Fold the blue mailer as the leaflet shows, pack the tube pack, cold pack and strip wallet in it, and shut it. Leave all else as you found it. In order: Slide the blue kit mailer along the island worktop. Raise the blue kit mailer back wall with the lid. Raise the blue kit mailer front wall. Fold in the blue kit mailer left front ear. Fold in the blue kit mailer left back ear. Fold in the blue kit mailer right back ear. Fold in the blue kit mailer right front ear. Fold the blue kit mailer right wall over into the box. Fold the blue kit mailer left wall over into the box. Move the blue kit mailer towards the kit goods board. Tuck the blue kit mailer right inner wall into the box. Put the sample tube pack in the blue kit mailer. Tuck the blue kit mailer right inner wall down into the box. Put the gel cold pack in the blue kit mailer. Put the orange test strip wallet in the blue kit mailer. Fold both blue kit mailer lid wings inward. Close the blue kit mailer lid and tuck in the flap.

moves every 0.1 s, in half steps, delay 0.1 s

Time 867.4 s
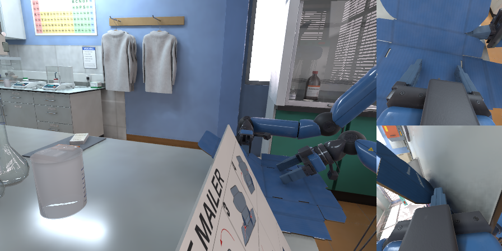C516 R557594445475538411510593537000e643561465 L582596422422559522527500596084e661576338

R514488498490500502500
R524486495488498502500
R532486493486498502500
R538486491488498500500
R538488489492498500500
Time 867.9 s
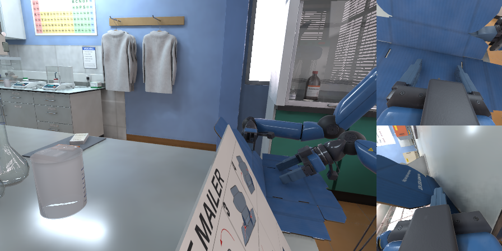C516 R562589444474528408507596527000e649565463 L582596422422559523527499596084e661576338

R536488487
R536488487498498498500
R531488485
R529486485
R531492485
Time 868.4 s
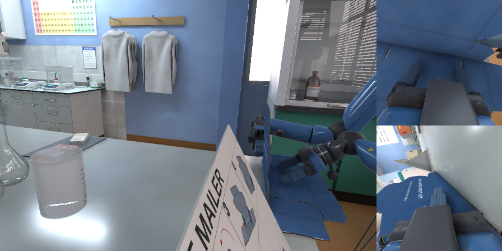C516 R570585441474526407507597525000e656569460 L582596422422559522527500596084e661576338

R532500487
R532514489
R530522489
R524526491
R518526493
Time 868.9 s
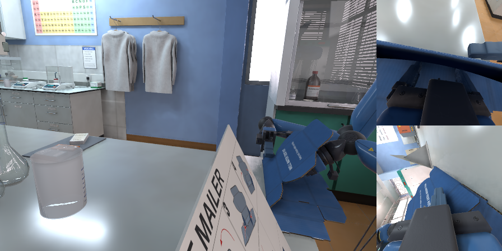C516 R579587438474526407506597525000e665572456 L582596422422559522527500596084e661576338

R508520498
hold
R500512498
R494506500
R484494503
